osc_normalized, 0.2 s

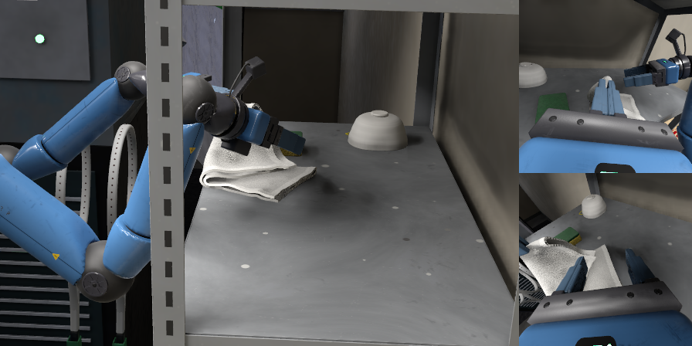R 551 -525 1466, 89 9 -46, 10 -100 0, 70. L 586 -362 1494, 30 -95 -1, -95 -30 0, 4. Camera -360 -1473 1885, 64 69 -34, 74 -67 2

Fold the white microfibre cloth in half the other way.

[0.000, 0.000, 0.000, 0.000, 0.000, 0.000, -0.49, 0.000, 0.000, 0.000, 0.000, 0.000, 0.000, 0.99]
